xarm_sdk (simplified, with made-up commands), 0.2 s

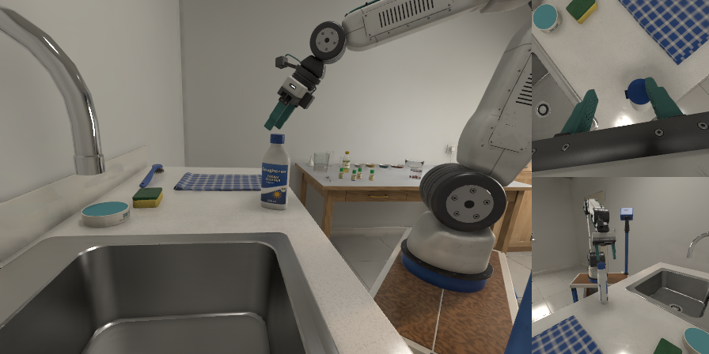R 647 111 1153, 52 16 -84, 29 -96 0, 66. Camera 240 673 1183, 59 -77 -24, -79 -61 4
arm.set_servo_cartesian([647.2, 110.8, 1152.8, -180.0, -32.8, 17.0])
arm.set_gripper_position(513)

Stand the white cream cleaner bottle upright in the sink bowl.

arm.set_servo_cartesian([651.9, 89.9, 1141.5, -179.9, -32.8, 16.9])
